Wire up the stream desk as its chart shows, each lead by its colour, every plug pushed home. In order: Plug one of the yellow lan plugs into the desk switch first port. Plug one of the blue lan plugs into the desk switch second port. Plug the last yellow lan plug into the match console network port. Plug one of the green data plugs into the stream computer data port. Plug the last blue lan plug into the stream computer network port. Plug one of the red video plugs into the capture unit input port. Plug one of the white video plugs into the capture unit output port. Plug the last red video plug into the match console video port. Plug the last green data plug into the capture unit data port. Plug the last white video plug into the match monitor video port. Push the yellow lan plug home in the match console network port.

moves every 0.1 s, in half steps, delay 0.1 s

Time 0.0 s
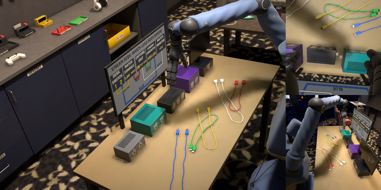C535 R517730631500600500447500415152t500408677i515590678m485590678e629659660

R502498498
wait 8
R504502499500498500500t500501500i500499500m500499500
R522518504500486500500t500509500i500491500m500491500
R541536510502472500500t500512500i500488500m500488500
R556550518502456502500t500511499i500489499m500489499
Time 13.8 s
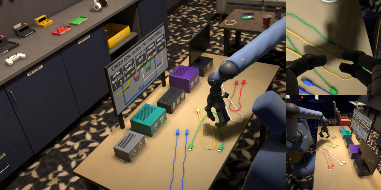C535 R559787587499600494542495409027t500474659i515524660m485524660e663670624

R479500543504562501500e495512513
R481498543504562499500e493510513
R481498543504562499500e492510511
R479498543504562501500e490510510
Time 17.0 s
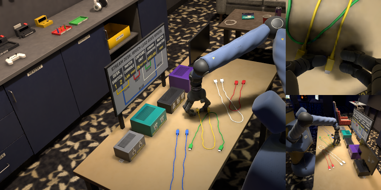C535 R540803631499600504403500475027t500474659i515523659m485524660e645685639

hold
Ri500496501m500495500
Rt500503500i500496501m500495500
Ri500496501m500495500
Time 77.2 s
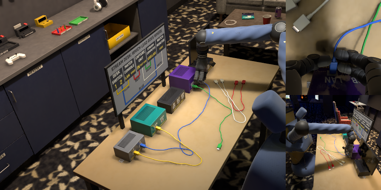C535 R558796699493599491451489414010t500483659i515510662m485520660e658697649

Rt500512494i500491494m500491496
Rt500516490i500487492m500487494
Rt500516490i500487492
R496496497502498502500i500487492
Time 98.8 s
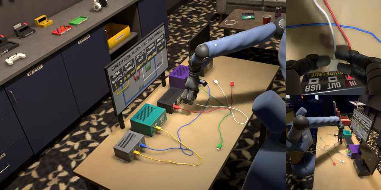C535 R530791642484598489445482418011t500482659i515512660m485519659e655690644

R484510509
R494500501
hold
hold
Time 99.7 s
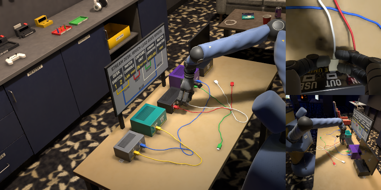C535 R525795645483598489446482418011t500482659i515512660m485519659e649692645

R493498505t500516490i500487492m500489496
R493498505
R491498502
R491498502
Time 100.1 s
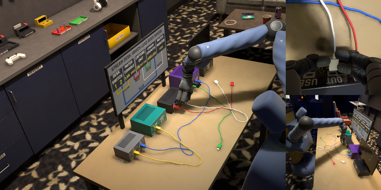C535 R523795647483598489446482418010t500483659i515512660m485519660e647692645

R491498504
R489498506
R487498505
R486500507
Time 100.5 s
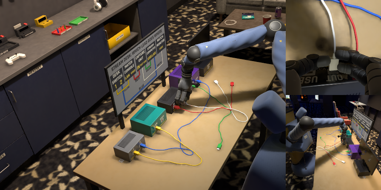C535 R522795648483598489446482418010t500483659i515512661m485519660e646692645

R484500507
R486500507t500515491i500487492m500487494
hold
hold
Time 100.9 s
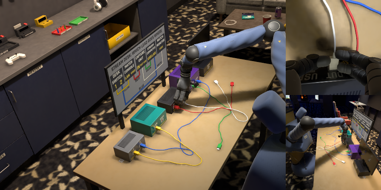C535 R520795649483598489446482418011t500483659i515513661m485519660e644692645

R496500501
R498500498
R501500496
R501500496
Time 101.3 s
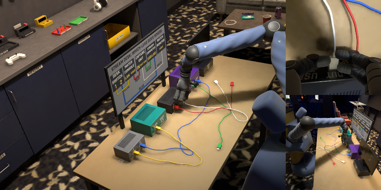C535 R520795649483598489446482418011t500483659i515513661m485519660e645692645

R501500496
hold
hold
R500496498500500500500
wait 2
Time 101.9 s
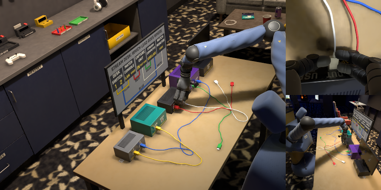C535 R520794649483598489446482418011t500483659i515513661m485519660e645692645

hold
R501498496t500510494i500490495m500491496
R501500496t500503499i500497499m500497499
Rt500499500i500501500m500501500
R501500496500502498500t500498500i500503500m500503500
Rt500496500i500504500m500504500
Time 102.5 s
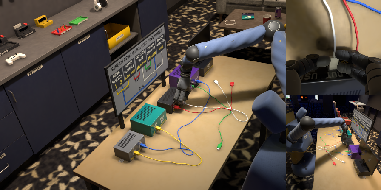C535 R520795649483598489446482418011t500483659i515512661m485519660e645692645

Rt500495500i500506500m500505501
Rt500492500i500511499m500507500
Rm500503500
hold
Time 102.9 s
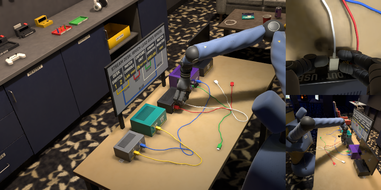C535 R520795648484598490445482418023t500477659i515519661m485525660e644692645

Rm500499500
hold
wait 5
R505492497
R521472496
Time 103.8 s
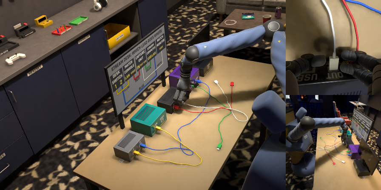C535 R521795648484598490445482418031t500473659i515526660m485526660e645692645

R541454498500502500500
R569458514500512500500e566490495
R589474533500524498500e584500499
R600486549501534496500e589510504
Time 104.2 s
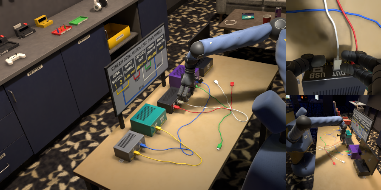C535 R532787651483598491440482422031t500473659i515526660m485526660e660690644

R601494554501540496500e587516506
R601498556501544494500e585518503
R605498556501550494500e582520500
R603496556501552494500e578520500
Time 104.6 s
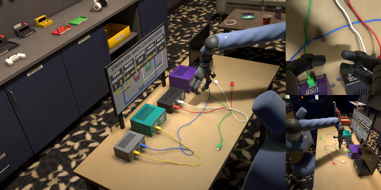C535 R552786662483598496421483441031t500473659i515526660m485526660e676693644

R603496556499552494500e572520497
R602498558499552494500e568522496
R603498556499552494500e564524495
R603502556501548494500e562526494
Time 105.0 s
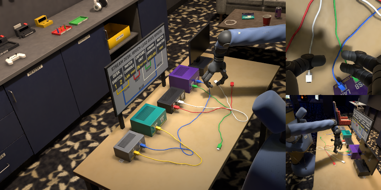C535 R578786676485599502403486481031t500473659i515526660m485526660e698699643

R599508555501542494500e558530498
R588518549499536494500e549532500
R573528540499528496500e540532502
R553528529501518496500
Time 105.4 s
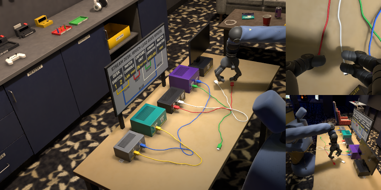C535 R597789687488599504401488509031t500473659i515526660m485526660e708704642

R537522520503510496500
R517510508
R504500501
hold
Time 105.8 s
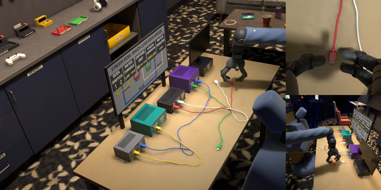C535 R606794692490599505402489518031t500473659i515526660m485526660e713709642

hold
R497520495500498500500
R495540495500496502500
R497540495
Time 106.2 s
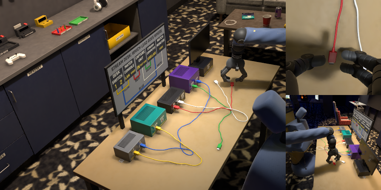C535 R606798691490599505402489517031t500473659i515526660m485526660e714711643

R499528496
R499514496e500506502
Re498500500
R498500498500500500500
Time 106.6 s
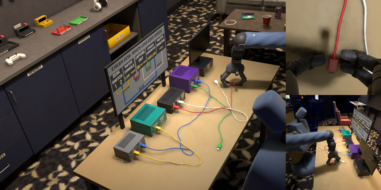C535 R605803691490599505402489516030t500473658i515526660m485526660e714713644

hold
Rt500504501i500495500m500496500
Rt500505501m500495500
Ri500495500m500495500
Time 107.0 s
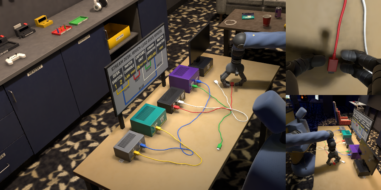C535 R605803691490599505402489516026t500475658i515523660m485524660e713712644

Rt500503501i500495500m500495500
Ri500495500m500495500
Rt500502501i500495500m500495500
Rt500498500i500495500m500500499
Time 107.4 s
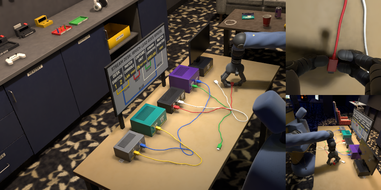C535 R605803691490599505402489516017t500479658i515518660m485519660e713712644

Ri500495500m500501500
Ri500495500
Ri500495500
Rt500503500i500498499m500498499
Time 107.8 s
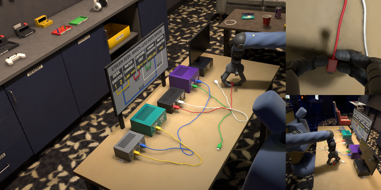C535 R605803691490599505402489516015t500478657i515513661m485519660e713712644

Rt500509497i500494496m500493497
Rt500514494i500490493m500488494
Rt500515493i500488493m500486494
R499494496
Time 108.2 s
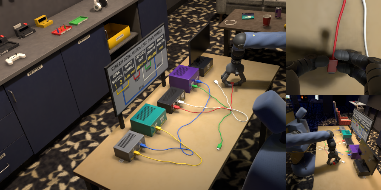C535 R605803691490599505402489516011t500480658i515510659m485518660e714712644

R494470491500498500500t500515492i500488494m500487494
R485442483500496500500m500486494
R465424464500490500500t500516492
R446426444500482500500e464452488
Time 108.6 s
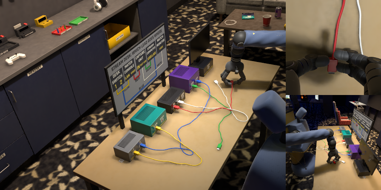C535 R604797690489599505402489514011t500480658i515510660m485517660e713710643

R431452429500478500500e455456493
R419478418500476500500t500516491i500487493m500485493e449468502
R415494415498472500500e444474505
R414496413498468502500e442478506
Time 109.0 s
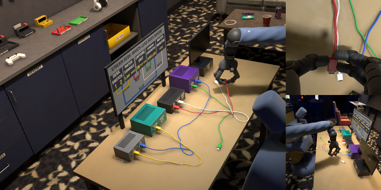C535 R589787675489599504401489499010t500481659i515510660m485517661e703700641

R416498413498468502500e442480506
R416498413498466502500e436480505
R415498415498464502500e432482504
R413498415498464502500e430482504
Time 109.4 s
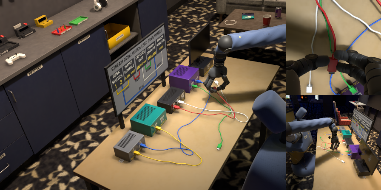C535 R568787654489599500405490471010t500481659i515510660m485517661e683691641

R414498413498464502500e426482501
R416498413498464502500e422484500
R413498415498464502500e421484498
R413498415498464502500e415486495
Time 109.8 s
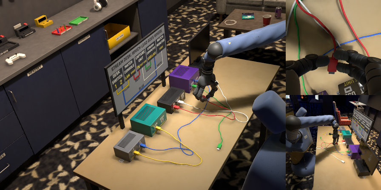C535 R549786636490599497416490446010t500481659i515510660m485517661e664685640

R414498413498466502500e414488490
R414498413498468502500e413488486
R413498415498468502500e411490484
R413498415500470502500e408492481
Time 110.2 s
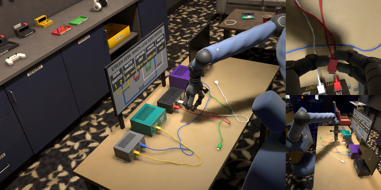C535 R530787617492599494433490427010t500481659i515510660m485517661e643681635

R412502421500474502500e406496479
R408508432498478502500e404502478
R412522461498482502500e411512486
R424530492500486502500e426520495
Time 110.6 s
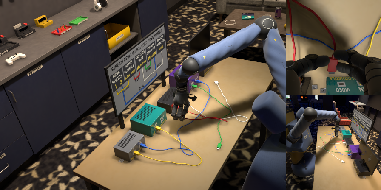C535 R510788601493599492448490415010t500481659i515510660m485517661e621680629

R445530511e448524504
R464524515e470522508
R482512510e486514507
Re499506506
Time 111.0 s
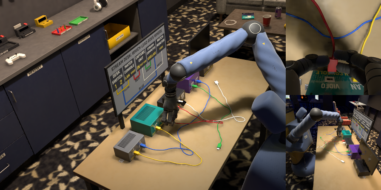C535 R499794603494599491452489413010t500481659i515510660m485517661e613683629

hold
hold
hold
R494498501500502498500
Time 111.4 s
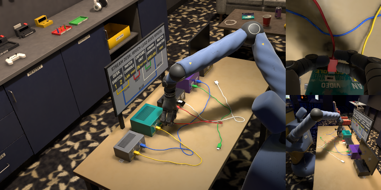C535 R499794604493599491452489413010t500481659i515510660m485517661e613684629

R489498502499504496500
R489500502499504496500
R489500502499504496500
R489500502499504496500
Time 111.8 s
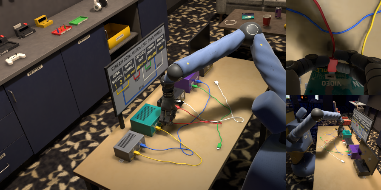C535 R497795605495599491449489414010t500481659i515510660m485517661e609684628

R491500504
R491498504
R491498504
R491498502
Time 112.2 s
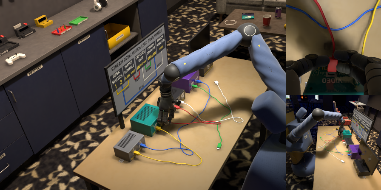C535 R495795606497599490448490415010t500481659i515510660m485517661e607685628

R491498504
R489498506
R487498505
R484498507
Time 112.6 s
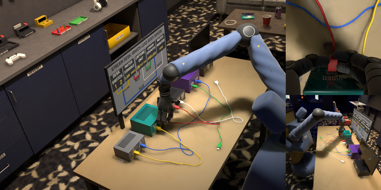C535 R494795607497599490448490415010t500481659i515510660m485517661e605685627

R484498507
hold
R498498498
hold
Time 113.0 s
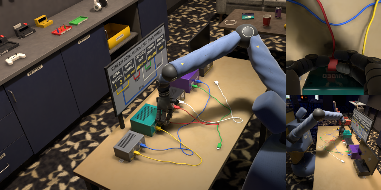C535 R493795608497599490448490415010t500481659i515510660m485517661e605685627

hold
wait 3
R498496498
R501496496t500513492i500491494m500488493
Rt500504497i500502498m500497497
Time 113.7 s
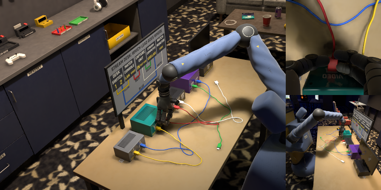C535 R493795608497599490448490415011t500480659i515510660m485517661e605685627

Rt500495500i500511499m500506499
Rt500492500i500516500m500508499
R501492494t500492500m500508499
R515474487t500496500i500507501m500504500
R529458477500498500500t500499500
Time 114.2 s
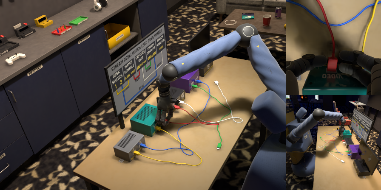C535 R493794607497599490448490415028t500473659i515524660m485525660e606685627

R543460468500488500500
R551472460500476500500t500501500e540474492
R563484450500460500500
R573490444500448500500
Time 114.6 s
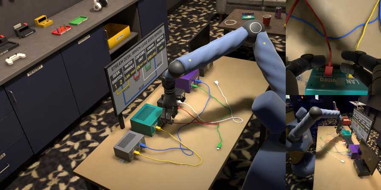C535 R502787601497599490456490411031t500473659i515525660m485526660e614680626

R575496444500444500500
R571498445498440502500e543478490
R566498448498440502500
R561496449498440500500
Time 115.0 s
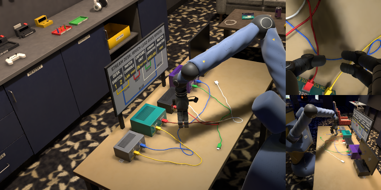C535 R520786587500599490503490401030t500473658i515525660m485526660e628672623

R561496451498440500500
R561498451498440500500e535482487
R563498450498440500500e536480485
R564498448498442500500e533482486
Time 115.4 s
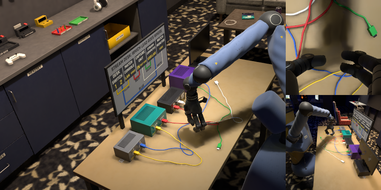C535 R534786577504599491547490412030t500473658i515525660m485526660e635668619

R566504446496442499500e533486490
R571512445496442499500e532490494
R568522447496448499500e525496499
R563528450496456499500e516500503
